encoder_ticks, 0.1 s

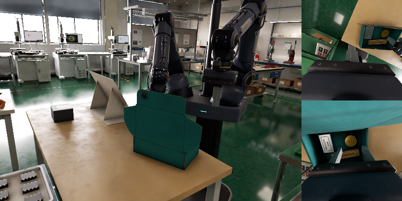R joints -29 52 -15 94 -17 34 31, 517 -52 918, 16 1 -99, 2 -100 0, 63. L joints -24 31 -25 86 -8 66 6, 507 207 1076, 0 -1 -100, 1 -100 1, 0. Torso joints 579. Base. Camera 1269 408 1290, -81 -52 -28, -55 84 4
1715,2639,1875,3114,1854,2440,2405,63,1776,2402,1762,3027,1960,2799,2113,0,579,0,0,2048

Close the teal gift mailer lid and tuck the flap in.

1737,2570,1878,3181,1853,2467,2372,23,1776,2402,1762,3027,1960,2799,2113,0,579,0,0,2048
